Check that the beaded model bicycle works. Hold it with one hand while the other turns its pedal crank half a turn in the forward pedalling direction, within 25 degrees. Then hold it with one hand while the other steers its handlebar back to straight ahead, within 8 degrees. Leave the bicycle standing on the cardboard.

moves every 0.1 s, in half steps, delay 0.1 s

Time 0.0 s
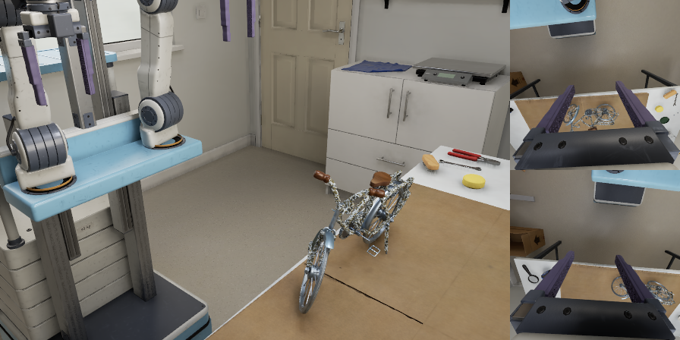C524 R414549440500600500564500576080e370511492 L488537534500600500564500577080e432511564

hold
R515506494499500498500 L518508496500496496500
R538516483496502495500 L546522491500490489500
R568530470492504492500 L581538482498484481500
R593542463489506490500 L609552478496480476500
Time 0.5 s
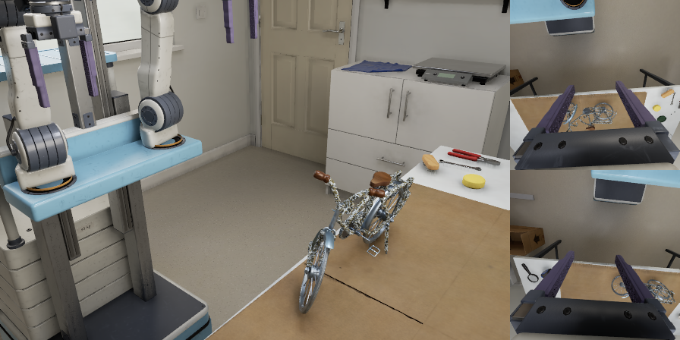C524 R417550439501600499565500576080e370511491 L491539534503600500562498578080e433511563

R608550461488508488500 L627560477495478469500
R617552464489508485500 L636564477494476467500
R620554469491508484500 L639566478495476465500
R622554475490506483500 L640566480493478464500
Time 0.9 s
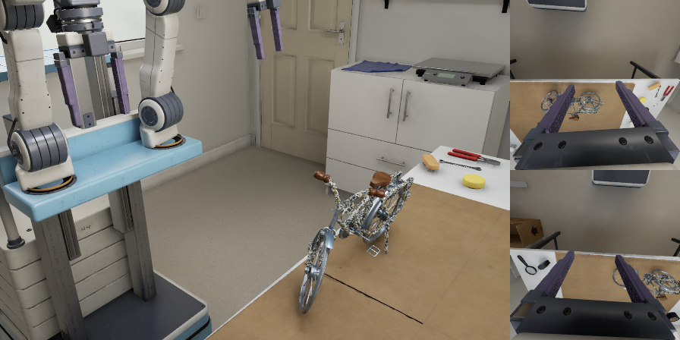C524 R433558433506600493568501574080e376512487 L510548530517598499552492585080e437512561

R623556481490506483500 L641566482492480462500
R623558487492506482500 L641566482491482460500
R624558493492506482500 L638566481489482461500
R624558498494506481500 L637568479489484459500
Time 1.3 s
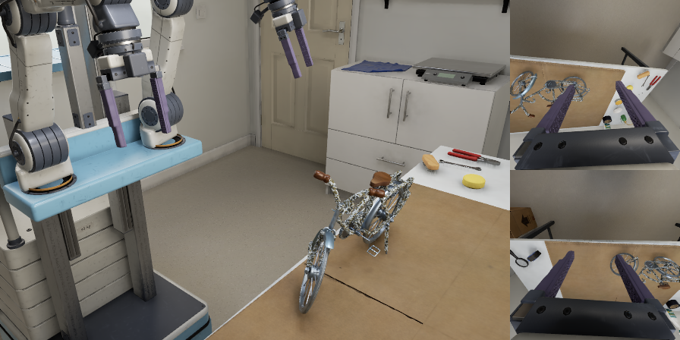C524 R454568430516598488570497571080e386515481 L534559527538592498539485591080e444514558

R622558505494506481500 L636570477486488458500
R623558511496506480500 L636572475483492457500
R622560518497506479500 L630574469481494456500
R620560524497506479500 L624578465476498456500
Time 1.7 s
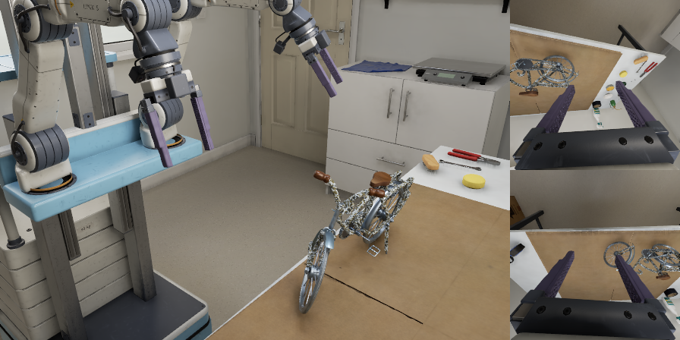C524 R473577431525596485572492569080e395518479 L555571523557582495530485594080e451516556

R618560529499506478500 L612580457473502457500
R616560534499506478500 L600582449469508459500
R614562541501506478500 L582580444466512463500
R612562547501504478500 L563580439463514466500
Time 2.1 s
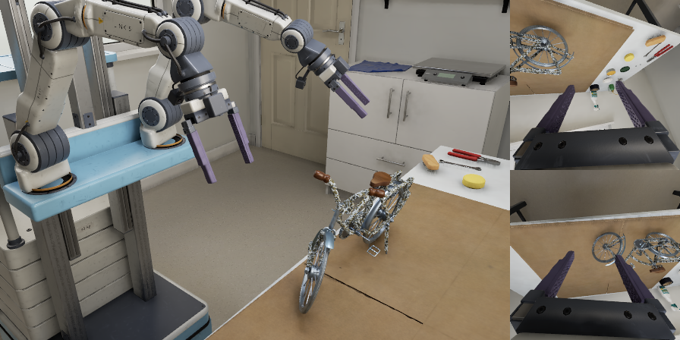C524 R491586436534592483573485566080e403522478 L572583516573566482529493595080e460520554

R608562553502504479500 L542578438460518469500
R604562557504504479500 L525576437458520475500
R602562562504504479500 L505572437455522478500
R600562568506504478500 L488568438453524483500
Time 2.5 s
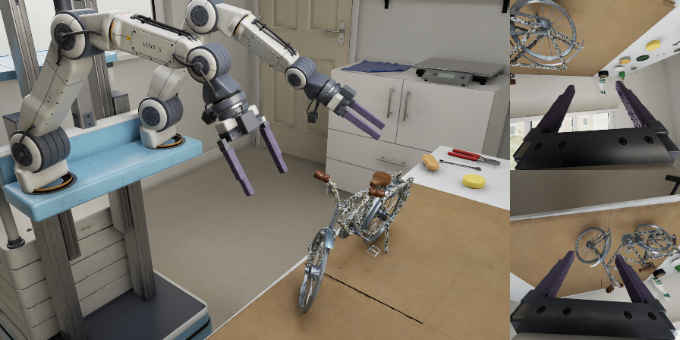C524 R508596444544588484573476564080e412527480 L578595507579549463538508592080e469525552

R595564572506504478500 L473566440453524488500
R592562575507502477500 L463562446455524492500
R583560575508502479500 L458558453456522493500
R572554573509502481500 L455554463461520495500
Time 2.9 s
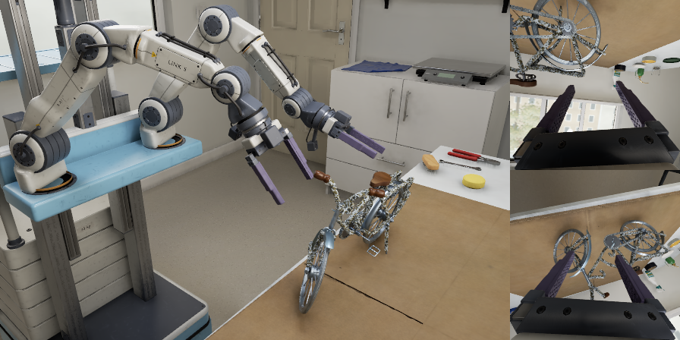C524 R522606455553584486571466562080e420533482 L573605498576533444550527583080e477531550

R559544564508502483500 L459552472466516497500
R545536552508502488500 L468550481475512498500
R531526536505500491500 L478540490484508498500
R519514522 L487526495
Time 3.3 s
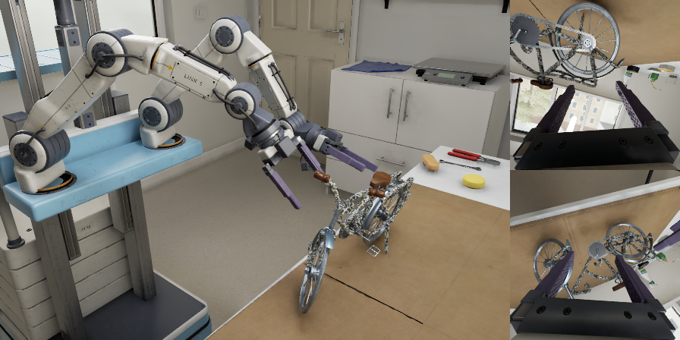C524 R530612464559580488569458560080e425537485 L568613495572523434556538574080e483537549

L493512499496502500500
hold
hold
hold
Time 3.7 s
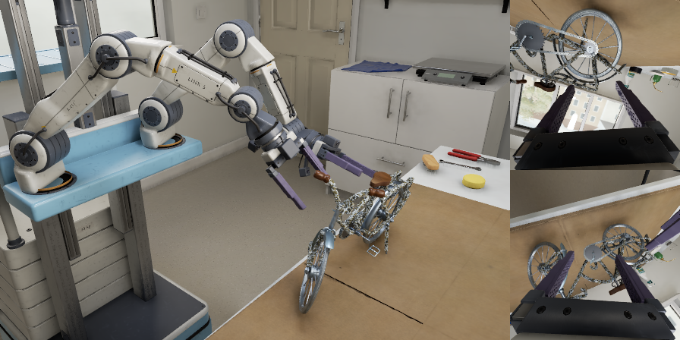C524 R531613466560579489568457560080e425537485 L567614495571521433557539572080e484539549

R506502493500500500462 L522506481500500500460
R512502488 L544512461500500500460
R519504483 L561518445500500500460
R521504482498502501500 L564520441500500500488
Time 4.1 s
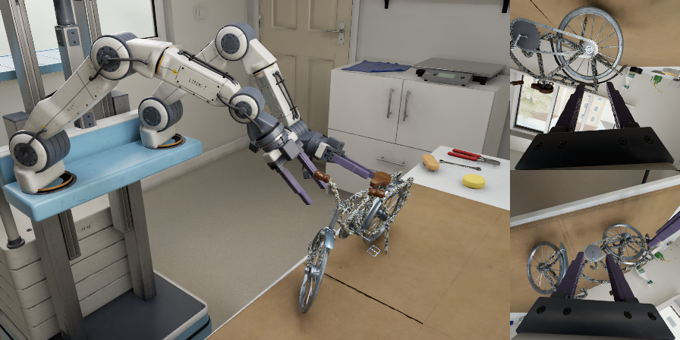C524 R533613464560579489568457560042e426538485 L572616490571521433557539572034e487542547

R518504486 L554516450
R514504487 L543512459
R509502492 L525506473
L513504485
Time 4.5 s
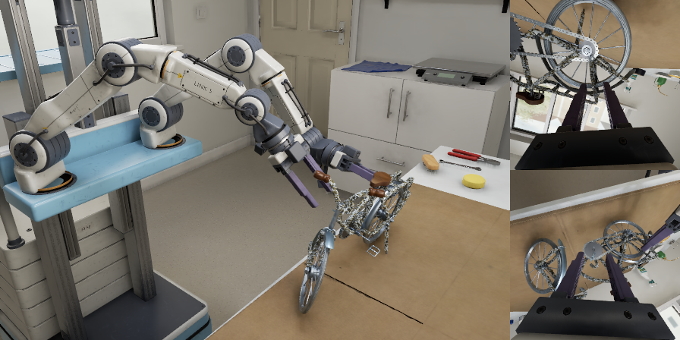C524 R535614462559580488569458559042e428541484 L579618483571521433557539572031e490548543

hold
hold
hold
hold
R504502498 L500500500500500500468
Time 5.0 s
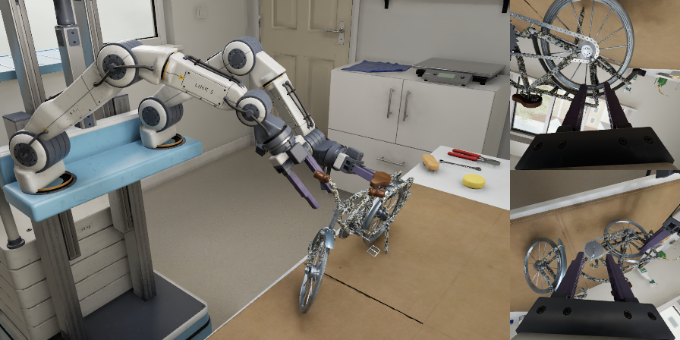C524 R535614462559580488569458559042e429541484 L580618482571521433557539572031e490549542

R508506494
R513510490
R515514485
R517514484 L500500500502502499500
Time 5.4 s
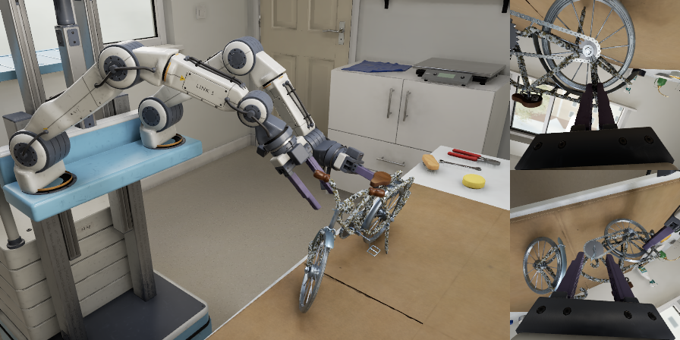C524 R536615461559580488569458559042e429543483 L580618483571521433556540572008e490549542

R516516482
R517514484 L497494499505502496500
R515514485 L494486496507502495500
R513510485 L493480494508502492500
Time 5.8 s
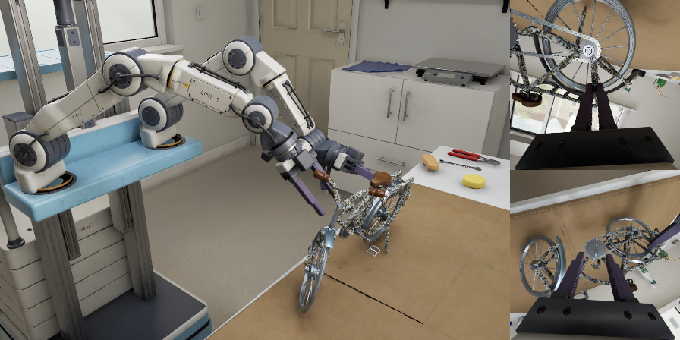C524 R539617459559580488569458559042e432547481 L580618483571522433556541572008e490548542

R510510489 L492476492508502492500
R508506492 L495480493
L496488495506502493500
hold
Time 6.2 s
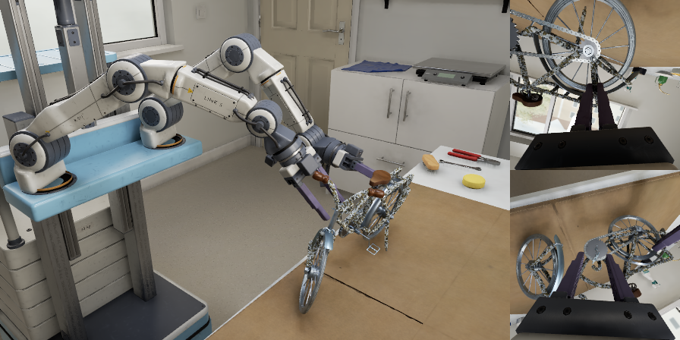C524 R541619457559580488569458559042e434549481 L579615482571522434557538573008e488546542

hold
hold
L500498500505504496500
hold
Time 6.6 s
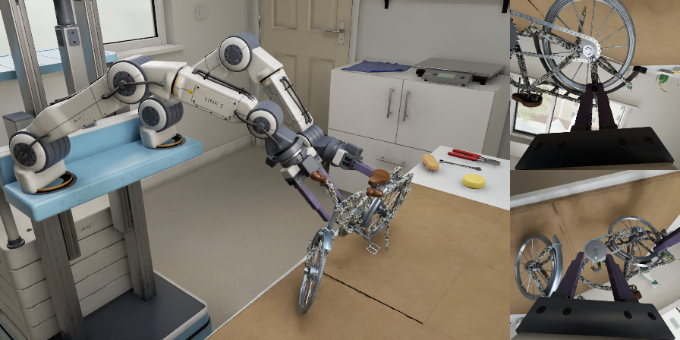C524 R541619457559580488569458559042e434550481 L579615481571522434557537573008e488546542

hold
hold
R500500500500500500460
R501498502500500500460
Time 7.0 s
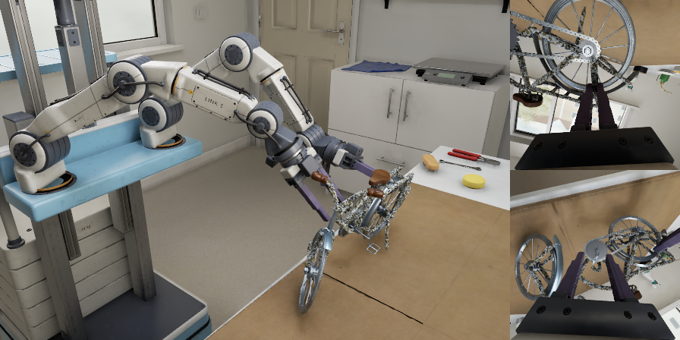C524 R541619457559580488569458559042e434550481 L579615481571522433558536573008e488546542

R498500501500500500460
R495504498
R490510493
R484516489
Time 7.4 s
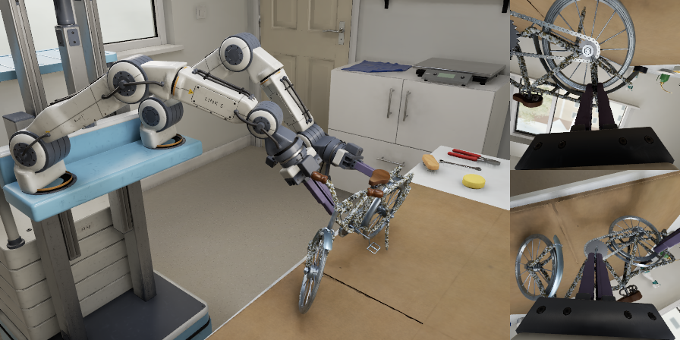C524 R541619457559580488569458559002e434549481 L579615481571522433558536573008e488546542

R482526488
R481532491
R485540496
R488542503
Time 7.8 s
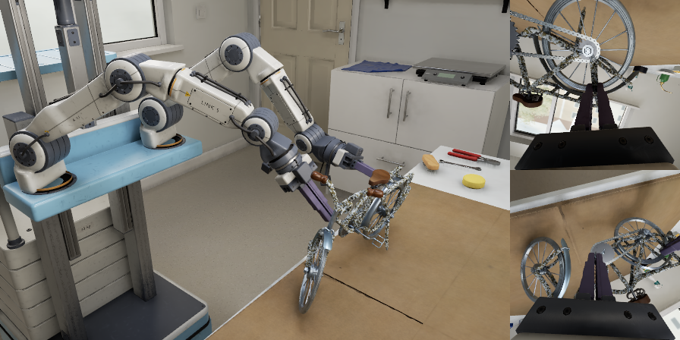C524 R538624455559580487569458559002e433548480 L579615482571522433558536573008e488546542

R495542509
R502540514 L497498499
R507538521
R514534527
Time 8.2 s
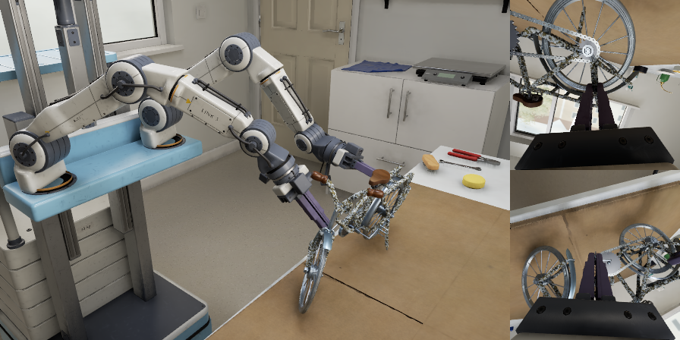C524 R537630457559580487569458559002e434550480 L579615481571522433558536573008e488546542

R520526531
R525518533
R528510534 L500500500503502497500
R529502531
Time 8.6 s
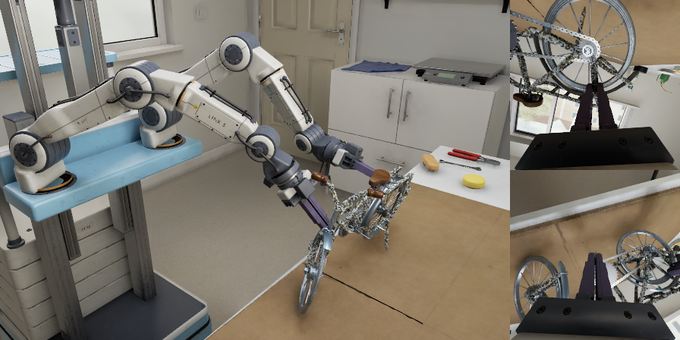C524 R540634461559580488569458559002e437554482 L579615481571522433558536573008e488546542

R528496529
R523492523
R515492515
hold
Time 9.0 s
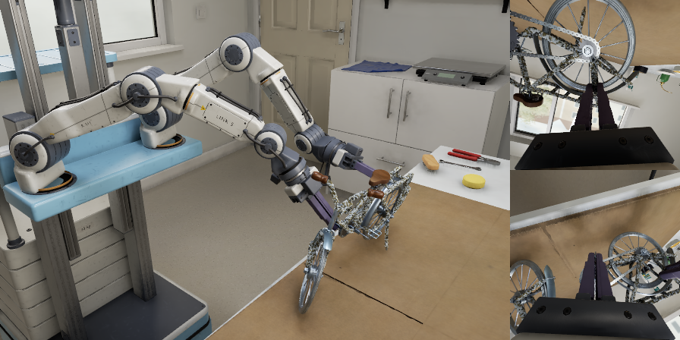C524 R544634465559580487569458559002e439557484 L579615481571522433558536573008e488546542

hold
hold
hold
R498500501499498498540
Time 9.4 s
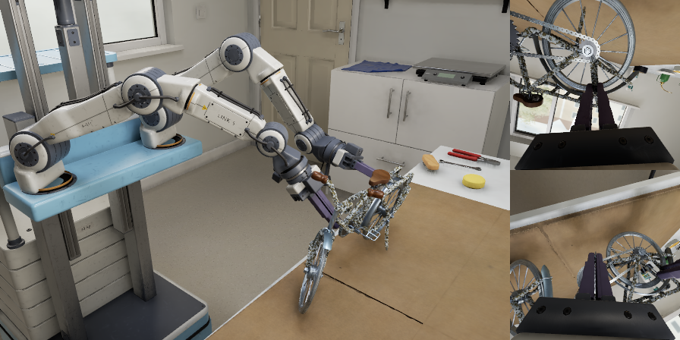C524 R545633465559580487569458559002e439557484 L579615482571522433558536573008e488546542

hold
hold
R500498500
R495492502
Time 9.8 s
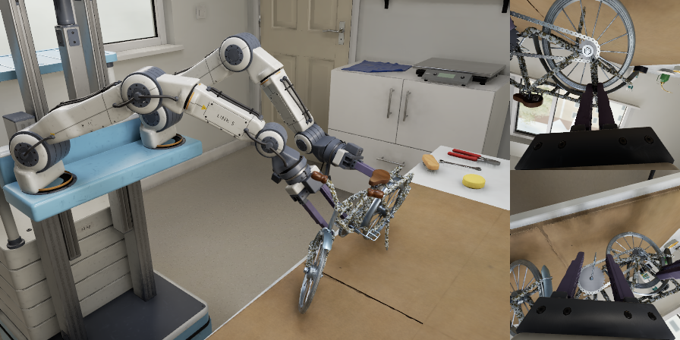C524 R545633466560579488568458560042e439557484 L579615481571522433558536573008e488546542

R484478507498498501500 L498498501
R469450505490490502500 L498500501
R456416493482480504500 L501504502
R449388474474472505500 L502508504502502499500
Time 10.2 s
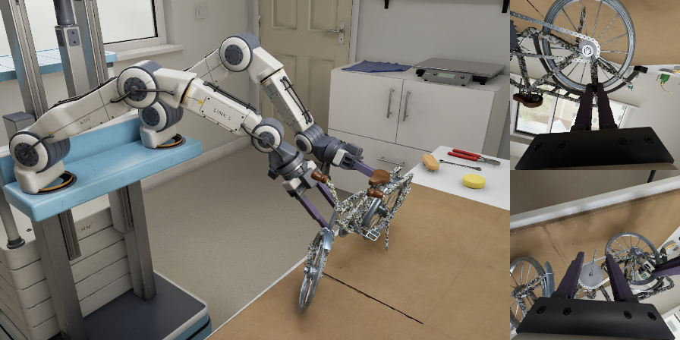C524 R541628466560579487566461564042e435550485 L579615482571522433558536573008e488546542

R447374458467466506500 L504512505500502500500
R447372449464464507500 L502514505498502501500
R447374445464462507500 L504514505
R446374441465462509500 L502512504500502500500
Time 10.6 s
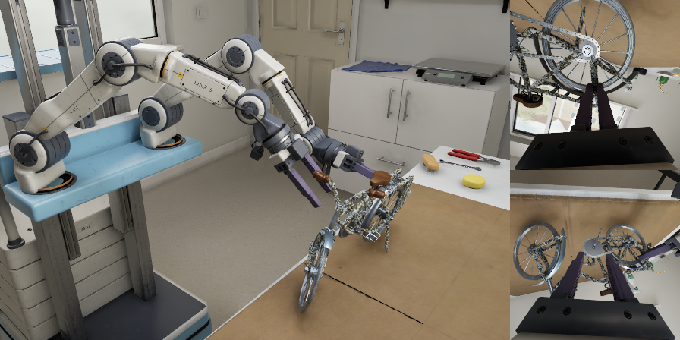C524 R533608459560578484553475581042e426538484 L580617482571522433557538572008e490548542

R444374437466462508500 L502506504
R445376430469462509500
R446382423475464507500
R460398410485466505500
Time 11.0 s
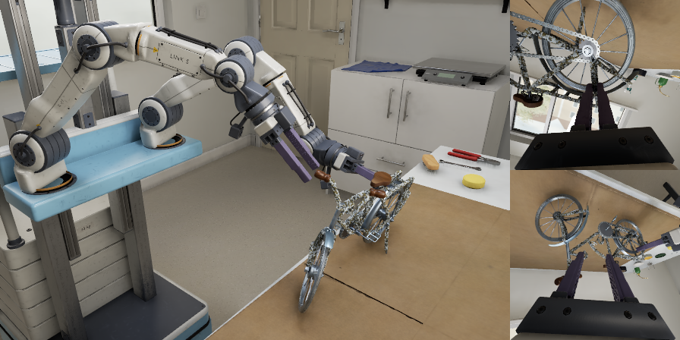C524 R526591450560578483539490592042e419532482 L580618483571522432557539572008e490549543

R481420397496470500500
R509458402505476496500
R537504420507484495500
R550534450505490496500
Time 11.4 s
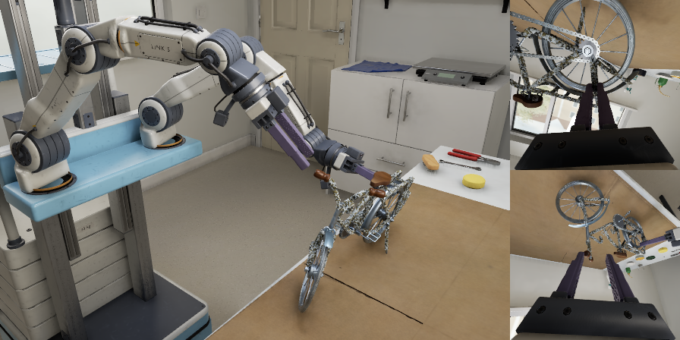C524 R524580434563578491523492597042e418535471 L580618483571522433557539572008e490549543

R549548472
R536540487501498497500
hold
R510512498
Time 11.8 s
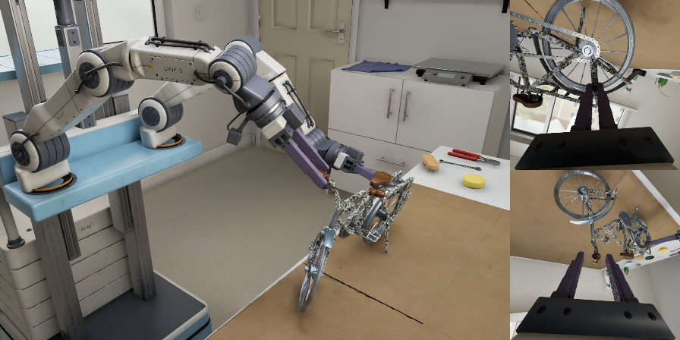C524 R531587431563577494521491597042e424543467 L580618483571522433557539572008e490549543

hold
hold
hold
R501500502500500500460
R501498502500500500460
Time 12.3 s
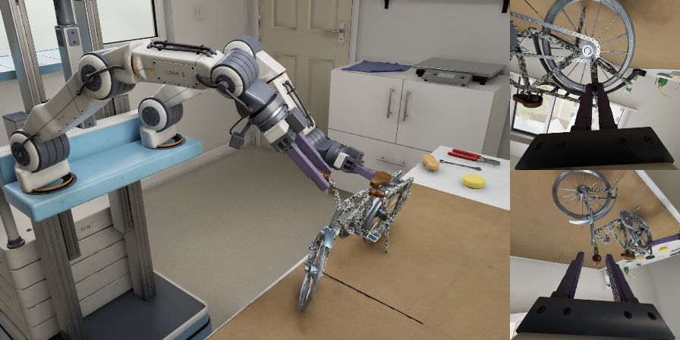C524 R531587431564577494521491597042e425544467 L580618483571522433557539572008e490549543

R500498504497506499464
R501500506496516500500
R502500510491528500500
R504500514487538501500
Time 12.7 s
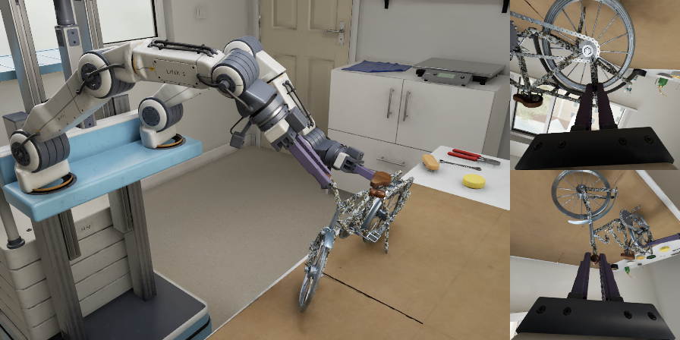C524 R531587431564576490525492596016e424542470 L580618483570522432557539572008e490549543

R505502515485544500500
R505502517485546500500
R507502516485546500500
R509502516487544499500
